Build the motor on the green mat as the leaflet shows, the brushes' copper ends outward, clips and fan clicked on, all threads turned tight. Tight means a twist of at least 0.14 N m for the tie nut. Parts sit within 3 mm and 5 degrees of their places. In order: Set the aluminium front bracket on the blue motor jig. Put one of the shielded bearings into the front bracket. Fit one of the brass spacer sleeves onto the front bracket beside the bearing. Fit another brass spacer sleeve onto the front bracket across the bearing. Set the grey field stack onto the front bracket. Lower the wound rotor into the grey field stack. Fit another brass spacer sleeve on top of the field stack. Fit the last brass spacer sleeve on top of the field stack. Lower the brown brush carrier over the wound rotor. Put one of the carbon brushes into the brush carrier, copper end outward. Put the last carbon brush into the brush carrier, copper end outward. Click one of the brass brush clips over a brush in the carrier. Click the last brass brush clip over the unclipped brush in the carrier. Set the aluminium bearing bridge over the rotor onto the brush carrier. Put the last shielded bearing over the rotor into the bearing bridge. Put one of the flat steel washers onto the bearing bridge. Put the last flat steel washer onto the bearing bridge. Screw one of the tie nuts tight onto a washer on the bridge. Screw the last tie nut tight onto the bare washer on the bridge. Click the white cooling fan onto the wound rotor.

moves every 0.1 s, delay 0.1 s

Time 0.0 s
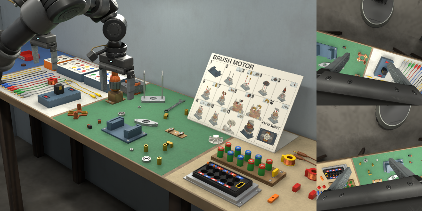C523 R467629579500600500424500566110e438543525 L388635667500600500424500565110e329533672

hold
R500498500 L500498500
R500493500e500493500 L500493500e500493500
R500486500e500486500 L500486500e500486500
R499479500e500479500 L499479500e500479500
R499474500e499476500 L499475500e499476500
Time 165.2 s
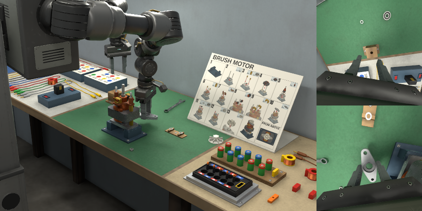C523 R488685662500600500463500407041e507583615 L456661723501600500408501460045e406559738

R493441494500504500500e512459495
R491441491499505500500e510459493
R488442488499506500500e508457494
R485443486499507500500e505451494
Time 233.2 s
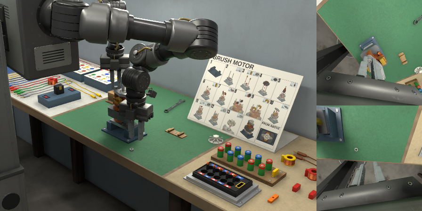C523 R481676591500600500589500454025e531580566 L460651649500600501600500501012e443551698

L500501499500564500500e501490494
L500501499500564500500
L500501499500564500500
L500501499500565500500
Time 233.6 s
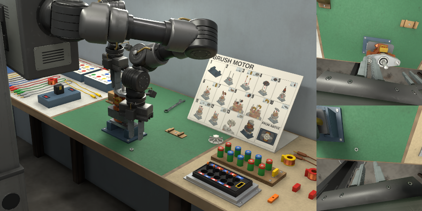C523 R481676591500600500589500454025e531580566 L460651649501600500557500418012e444547696

L500501499500564500500e501490493
L500501499500564500500
L500501499500565500500
L500501499500564500500e501490492
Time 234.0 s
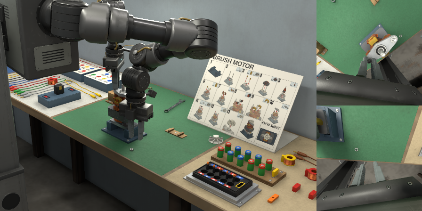C523 R481676591500600500589500454025e531580566 L460651649501600500473500404012e444543694

L500501499500565500500
L500501499500564500500e500500501
L500501499500564500500
L500501499500564500500
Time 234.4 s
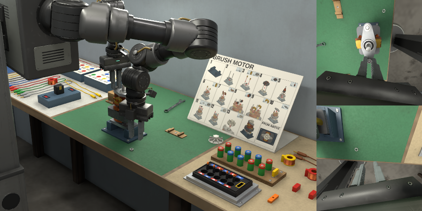C523 R481676591500600500589500454025e531580566 L460651649501600500409501459012e444540692

L499501498500564501500e501503500
L499501498500564501500
L499501499499564501500
L499501499499563500500
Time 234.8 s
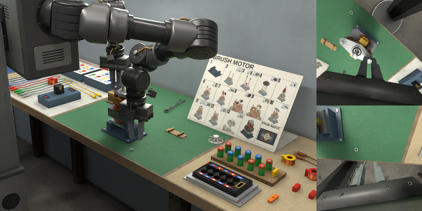C523 R481676591500600500589500454025e531580566 L460651649500600500406500534012e444540692

L499501499499549500500
L499501499500526500500
hold
L499501499500501500500
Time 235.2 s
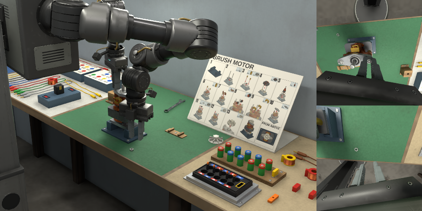C523 R481676591500600500589500454025e531580566 L460651649500600500455500589012e444538690

hold
L500500500
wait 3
L500500500500500500510
L499500499500500500509
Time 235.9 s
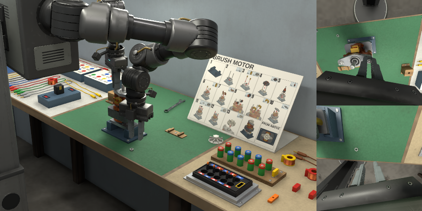C523 R481676591500600500589500454025e531580566 L460651649500600500456500590012e444538690

hold
L499501499
L500501500500497500500
L500500500500478500500
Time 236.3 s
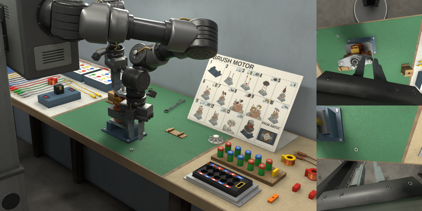C523 R481676591500600500589500454025e531580566 L459651649500600500456500590022e444538690

L500499500500455500500
L500500500500440500500
L500500500500436500500
L500500500500436500500e499509508
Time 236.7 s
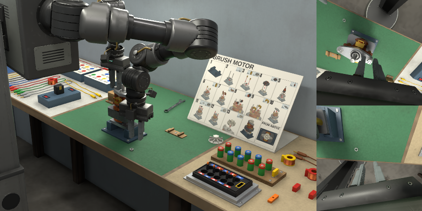C523 R481676591500600500589500454025e531580566 L460651649500600500413500549021e444541692

L500499500500435500500
L500500500500435500500
L500500500500435500500e499509506
L500500501500436500500
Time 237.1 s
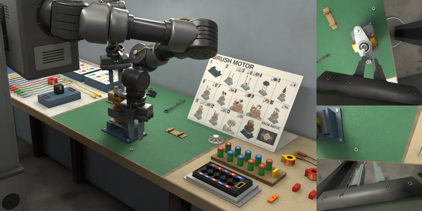C523 R481676591500600500589500454025e531580566 L460651648500600499403500474021e444545695

L499500500500437500500
L499500500500436500500
L500500500500436500500e500508503
L500500500500435500500
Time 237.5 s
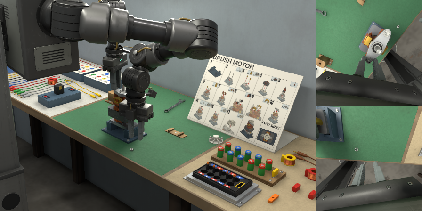C523 R481676591500600500589500454025e531580566 L460651648501600500467500406021e443549698

L500499500500436500500
L500500500500437500500
L500500500500436500500
L500500500500436500500e500508501
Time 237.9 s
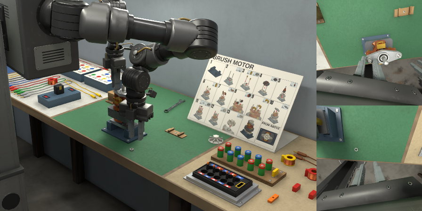C523 R481676591500600500589500454025e531580566 L460651649501600500551500414021e443553699

L499500500500435501500
L500500500500435501500
L499500500500435500500e500498499
L500500500500436500500
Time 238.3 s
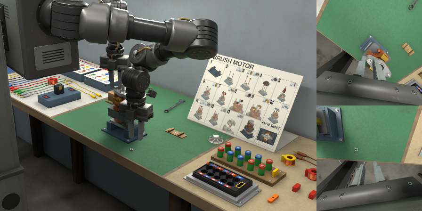C523 R481676591500600500589500454025e531580566 L460651648500600500599500484021e443557701

L500499500501436500500e501497499
L499499500500436501500e500501500
L500500500500438500500e501494497
L500501500500458500500
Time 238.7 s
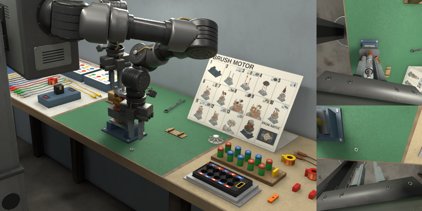C523 R481676591500600500589500454025e531580566 L459651649499600500575500566021e443556700

L500500500500481500488
hold
hold
hold
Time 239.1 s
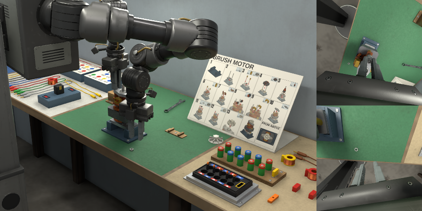C523 R481676591500600500589500454025e531580566 L460651649500600500555500584013e443555700

L499500499500503500500
L499500499500522500497
L499500499500545500497
L499500499500561500497e501489496
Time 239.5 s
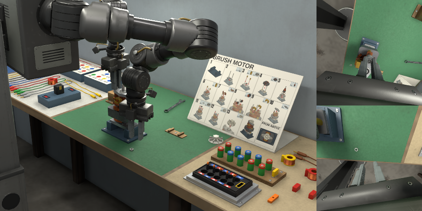C523 R481676591500600500589500454025e531580566 L460651649500600500569500573012e443555700

L499500499500565500500
L499500499500565500497
L499500499500565500497e501489495
L499500499500564500497
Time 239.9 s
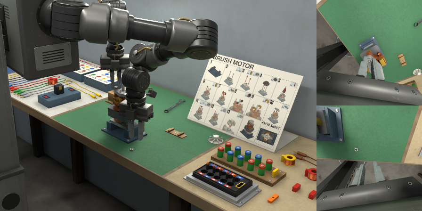C523 R481676591500600500589500454025e531580566 L460651649500600501600500505012e443551698

L500500499500564500497
L500500499500564500497e501489494
L500500499500564500500
L500500499500565500497
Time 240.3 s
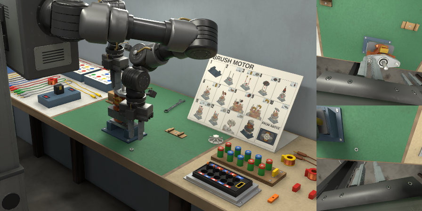C523 R481676592500600500589500454025e531580566 L460651649500600501560500420012e444547696

L500500499500565500500e500490496
L500500499500565500500
L500500499500564500497e500488494
L500500499500564500500
